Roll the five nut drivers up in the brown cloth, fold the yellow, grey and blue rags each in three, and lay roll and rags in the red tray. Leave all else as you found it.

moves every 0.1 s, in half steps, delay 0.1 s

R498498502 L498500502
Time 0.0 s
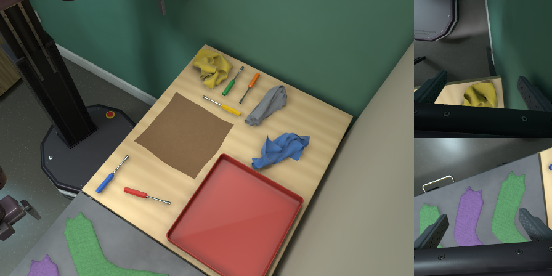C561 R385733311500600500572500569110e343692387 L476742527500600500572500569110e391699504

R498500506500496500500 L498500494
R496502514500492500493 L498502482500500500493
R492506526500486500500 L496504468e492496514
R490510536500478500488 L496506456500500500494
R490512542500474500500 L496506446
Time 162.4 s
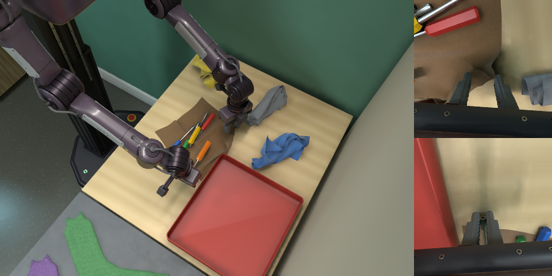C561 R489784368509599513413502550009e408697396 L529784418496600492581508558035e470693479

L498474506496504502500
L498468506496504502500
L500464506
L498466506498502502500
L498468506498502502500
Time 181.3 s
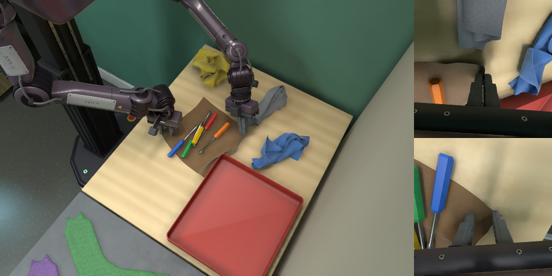C561 R470788415500600500403500524028e388701401 L539783413514588455573460444002e480692496

hold
hold
hold
R496504500500500500495
hold
R496502500
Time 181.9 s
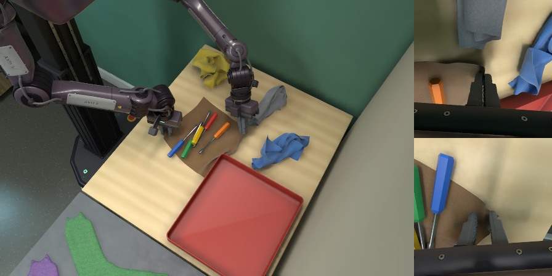C561 R470788415500600500403500524018e388701401 L539783413514588455573460444002e480692496

hold
R496502500500500500495
R496504500
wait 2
R496502500500500500493
R496502500500500500493
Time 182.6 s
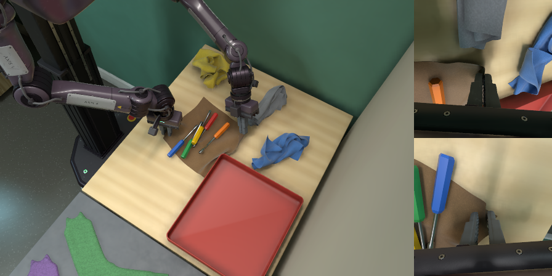C561 R470788415500600500403500524013e388701401 L539783413514588455573460444002e480692496

R496502500500500500495
R496504500
hold
hold
R496502500
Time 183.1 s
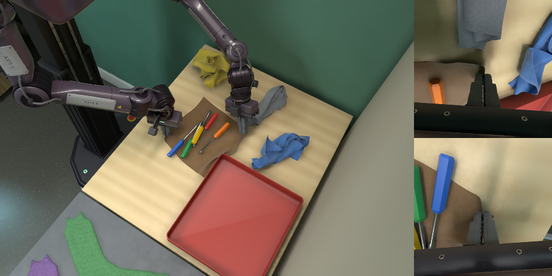C561 R470788415500600500403500524002e387701401 L539783413514588455573460444002e480692496

hold
hold
R496504500
hold
R496502500
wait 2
R494502498 L496498502
R492500496500498500500 L494498504
R488498494500494500500 L492500506
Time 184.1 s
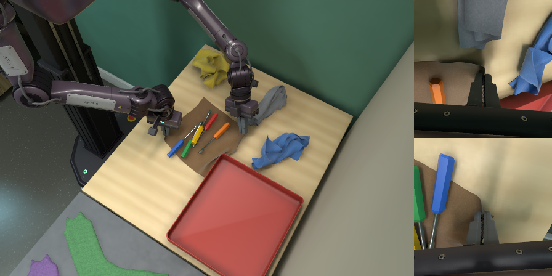C561 R470788415500600500403500524002e387701401 L539783414514588455573460444002e480692497

R484496492500494500500 L490500506
R484494492500492500500 L488500506
R484494492500492500500 L488500506
R484496490500492500500 L486502508
R484498490500492500500 L486500508
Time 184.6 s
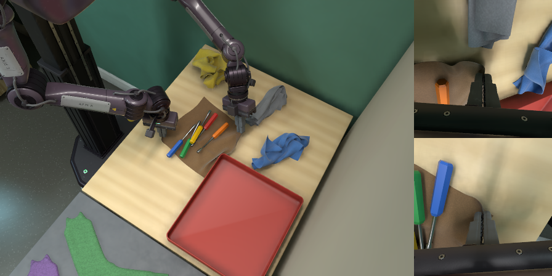C561 R467787413500600500402500517002e384701400 L537783415514588455573460444002e478693499

R484500492500490500500 L486500508
R484500492500488500500 L486500508500498502500
R482498490500488500500 L486500508500496504500
R484498490500490500500 L486500508
R484500492500488500500 L484500508500498502500
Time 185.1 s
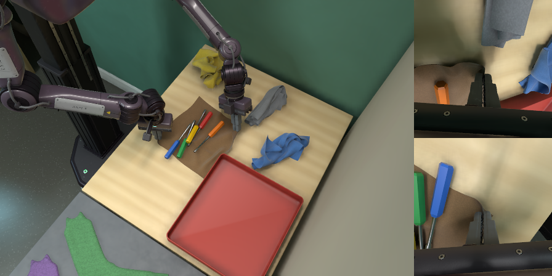C561 R463787410500600500400500507002e380701397 L533784417513588455575462446002e476695502

R484500490500488500500 L484502508500496502500
R482500490500488500500 L486500508500496502500
R484500492500490500500 L484500508502496502500
R484500492500490502500 L484500508502496502500
R484498490500488502500 L484500506500498502500
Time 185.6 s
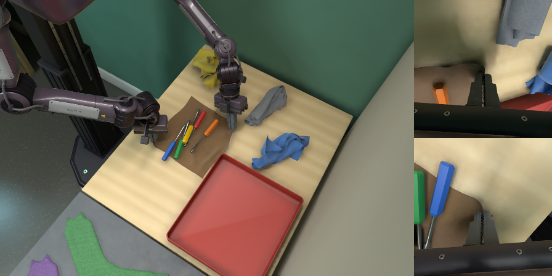C561 R459787408500600500400500497002e377700395 L529785419512589456577464448002e473696505

R484498490500488500500 L484500508500498504500
R486500492500490500500 L484500508
R488502494498494500500 L488498506500498502500
R492500496500494500500 L490500504
hold
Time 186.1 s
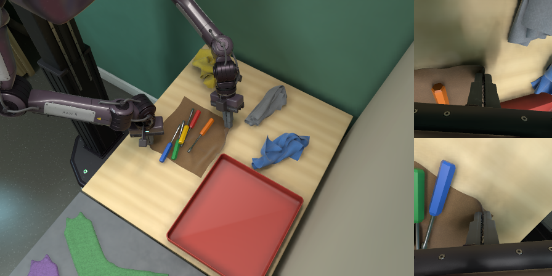C561 R456787405500600500401500488002e375699393 L526785421511589456579466449002e471697507

hold
hold
R498500500498500500510
R498500500498500500505
R496498500500500500509
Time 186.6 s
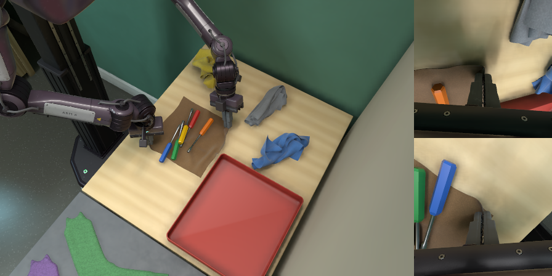C561 R456787405500600500401500487002e375699393 L526785421511589456579466449002e470697507

hold
R498496500500500500507
hold
R498496502500500500524
R498494502
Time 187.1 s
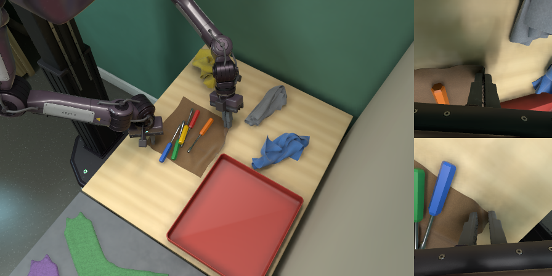C561 R455787405499600500401499487023e375699393 L526785421511589456579466449002e470697507

R500492500500502498500
R500484500500506498500
R500476500500510500500
R502468500500512500500
R504462500500514500500
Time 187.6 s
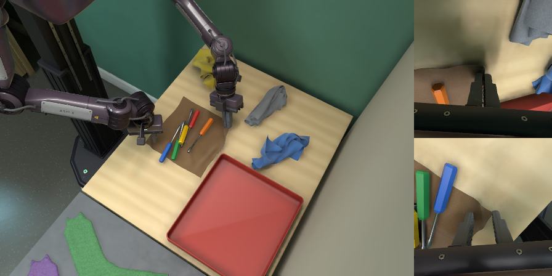C561 R456782405500600500400500492028e373700394 L526785421511589456579466449002e470697507

R504464498500516500500
R506470494500516500500
R512476490498522500500
R520480486498528500500
R528482480500528500500
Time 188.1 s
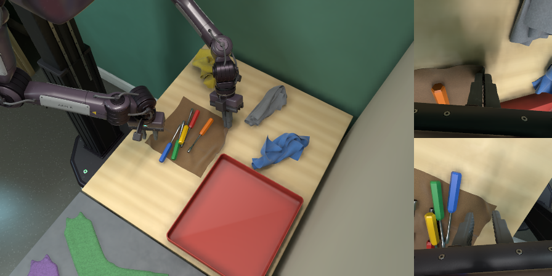C561 R459774403500600499400500510028e372700400 L526785421511589456579466449002e470697507

R534484474500528500500
R536488472500526500500
R536490470500524500500
R530492476500520500500
R522494482500514498500
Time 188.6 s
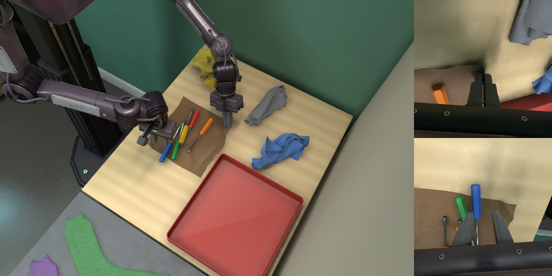C561 R468771396500600500406500534028e381701404 L526785421511589456579466449002e470697507

R510498492
hold
hold
hold
R498506500
R498514500
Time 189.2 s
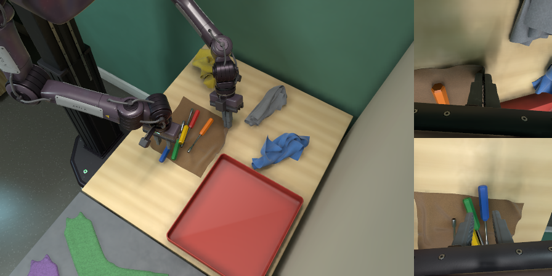C561 R471771394500600500408500538028e383702404 L526785421511589456579466449002e470697507

R496522500500502500500
R496528502500502500497
R496532502500502500500
R496530502500502500500
R498528500
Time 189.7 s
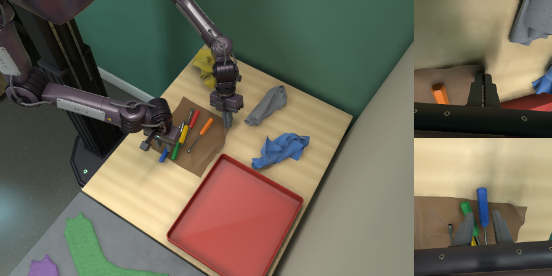C561 R470777395500600500408500539028e384701401 L526785421511589456579466449002e470697507

R498526502
R498524500
R498522500
R498520500
R498516500
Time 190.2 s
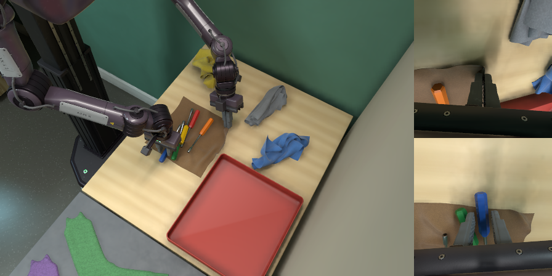C561 R470785395500600500408500540025e386701399 L526785421511589456579466449002e470697507

R498510502
R498506502
R498502500
hold
hold
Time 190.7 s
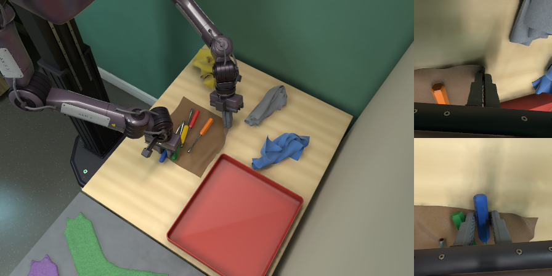C561 R470788395500600500408500540025e387701398 L526785421511589456579466449002e470697507

hold
R498498500500502500475
hold
hold
hold
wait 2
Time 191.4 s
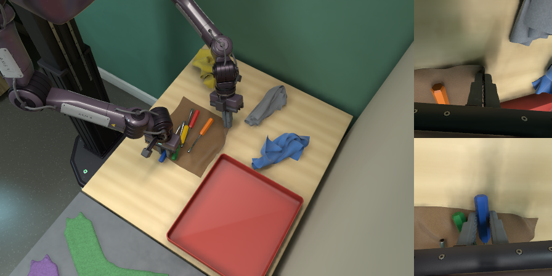C561 R470788395500600500409500540019e387701398 L526785421511589456579466449002e470697507

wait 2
R498494500
R498488502
R498482502
R498478502
R500474502
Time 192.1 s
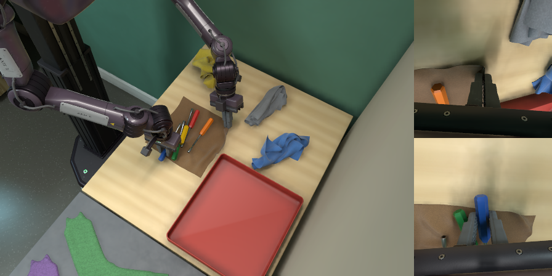C561 R470785395500600500409500540018e386701398 L526785421511589456579466449002e470697507

R500474502
R508476504498502498500
R518476504498504498500
R536478504498506496500
R550480504498508496500
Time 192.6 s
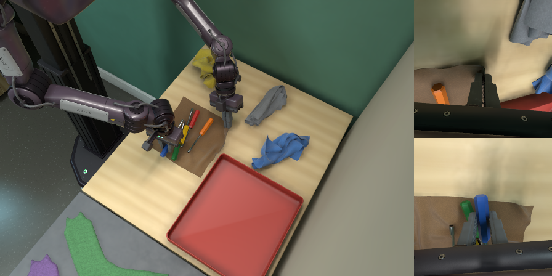C561 R474778395501600499409502542018e386701400 L526785421511589456579466449002e470697507

R556486504498508496500
R560490503498508496500
R560500503498508496500
R560508503500506498500
R556514500500506498500
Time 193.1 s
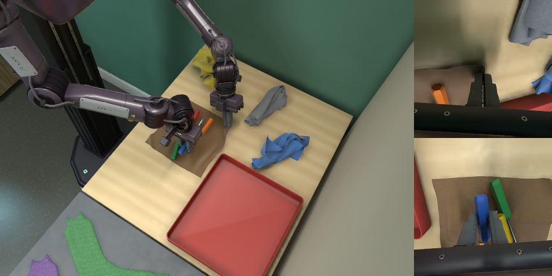C561 R490777396504600497413505549018e399700399 L526785421511589456579466449002e470697507

R550516498500506498500
R532518500500506500500
R514516502
R502518502502502500500
R498518500502502502500
